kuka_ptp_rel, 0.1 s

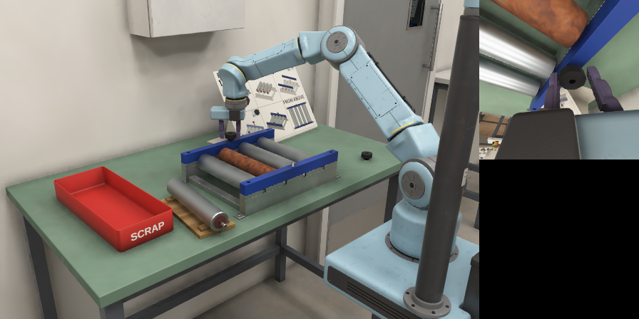R joints 13 47 39 75 -54 80 -128, 662 82 110, 1 -2 -100, 72 70 -1, 39. Torso joints 478. Base. Camera -399 951 589, 71 -59 -38, -64 -77 -1

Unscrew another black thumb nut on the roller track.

PTP_REL {A1 -0.82, A2 -0.61, A3 -1.56, A4 0.49, A5 1.84, A6 -1.09, A7 9.52}
GRIP(49.4)
